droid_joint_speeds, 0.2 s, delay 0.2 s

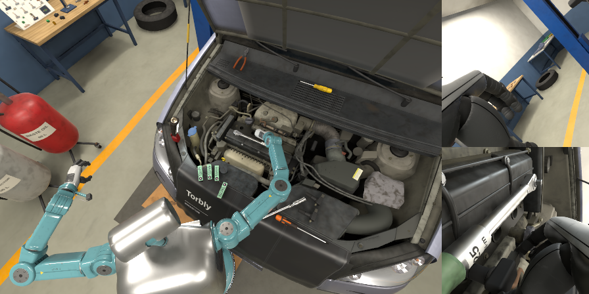R joints 88 67 -83 60 106 -30 -84, 665 -587 866, 49 -50 -71, 67 74 -6, 37, tips 16 11 125, 15 79 125, 6 45 63. L joints -24 90 69 133 65 -65 48, 500 360 1119, 50 0 -87, -87 0 -50, 46, tips 15 -16 124, 21 -77 125, 4 -77 125. Torso joints 204. Base. Camera 4 -256 2006, 48 -3 -88, -19 -98 -7

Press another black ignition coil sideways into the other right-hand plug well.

[-0.07, -0.02, 0.03, -0.03, 0.05, 0.04, -0.06, 0.78, 0.000, 0.000, 0.000, 0.000, 0.000, 0.000, 0.000, 0.000, 0.000, 0.00, 0.00, 0.00, 0.00, 0.00, 0.00, 0.00, 0.52, 0.000, 0.000, 0.000, 0.000, 0.000, 0.000, 0.000, 0.000, 0.000, 0.000, 0.000, 0.000, 0.00]
